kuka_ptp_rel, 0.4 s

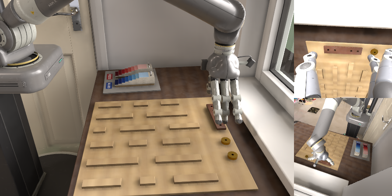R joints 20 54 24 68 -43 75 69, 741 -88 75, -1 -1 -100, 9 -100 1, 152, tips 0 -93 176, 30 122 159, 0 90 178, -30 124 157. Torso joints 652. Camera 549 -877 548, -5 86 -50, 100 4 -2

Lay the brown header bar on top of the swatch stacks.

PTP_REL {A1 0.75, A2 1.26, A3 1.27, A4 -0.43, A5 -1.44, A6 -0.36, A7 0.71}
